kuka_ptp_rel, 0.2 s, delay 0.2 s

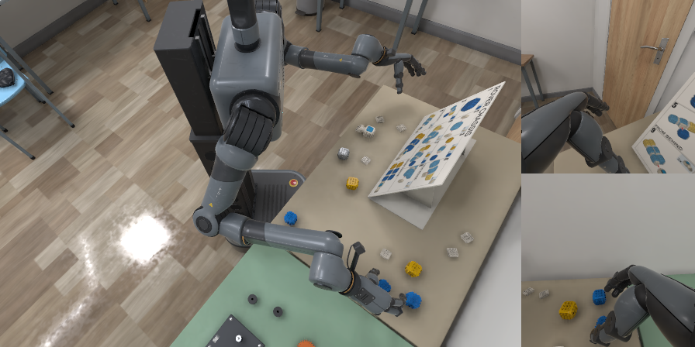R joints -31 25 27 126 38 -52 53, 418 -503 93, 51 39 -77, 61 -79 0, 65, tips 17 3 124, 27 85 125, 6 85 125, -13 40 67. L joints 0 32 -23 125 -4 -67 98, 569 200 136, 48 -47 -74, -71 -71 -1, 96, tips 17 13 122, 29 -106 123, 6 -107 125, -18 -107 121. Torso joints 608. Base. Camera 187 -674 1003, -13 49 -86, 99 7 -11

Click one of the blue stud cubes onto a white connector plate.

R: PTP_REL {A1 -1.22, A2 -0.21, A3 0.55, A4 -0.43, A5 1.54, A6 1.14, A7 -1.50}
R: GRIP(45.4)
R: SET_thumb({thumb_x 0.1, thumb_y 7.5, thumb_z 0.3})
R: SET_index({index_x -1.1, index_y -7.5, index_z -1.0})
R: SET_middle({middle_x 0.0, middle_y -6.1, middle_z -1.0})
R: SET_ring({ring_x -0.1, ring_y -0.1, ring_z -2.2})
